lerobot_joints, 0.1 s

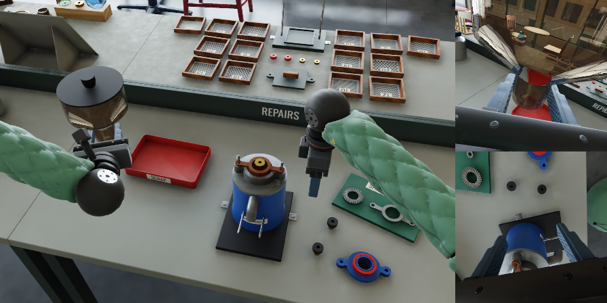R joints 105 53 -93 103 -80 96 -43, 767 -290 251, 0 0 -100, -100 -6 0, 74. L joints 133 36 -122 137 -138 109 -58, 669 180 371, 86 48 -16, 49 -87 0, 47. Torso joints 506. Base. Camera 103 -318 1016, 65 24 -72, 31 -95 -4
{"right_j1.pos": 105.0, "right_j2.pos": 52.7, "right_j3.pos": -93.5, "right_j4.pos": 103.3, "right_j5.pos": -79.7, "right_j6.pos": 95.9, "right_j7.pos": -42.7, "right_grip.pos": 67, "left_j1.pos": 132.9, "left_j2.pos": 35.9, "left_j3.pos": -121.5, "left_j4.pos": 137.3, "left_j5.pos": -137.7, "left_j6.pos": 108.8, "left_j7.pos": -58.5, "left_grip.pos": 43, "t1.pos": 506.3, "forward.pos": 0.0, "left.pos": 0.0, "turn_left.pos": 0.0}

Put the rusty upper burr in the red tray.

{"right_j1.pos": 105.5, "right_j2.pos": 47.4, "right_j3.pos": -92.9, "right_j4.pos": 100.6, "right_j5.pos": -78.6, "right_j6.pos": 96.2, "right_j7.pos": -40.1, "right_grip.pos": 67, "left_j1.pos": 132.9, "left_j2.pos": 35.8, "left_j3.pos": -121.5, "left_j4.pos": 137.3, "left_j5.pos": -137.7, "left_j6.pos": 108.8, "left_j7.pos": -58.5, "left_grip.pos": 34, "t1.pos": 506.6, "forward.pos": 0.0, "left.pos": 0.0, "turn_left.pos": 0.0}
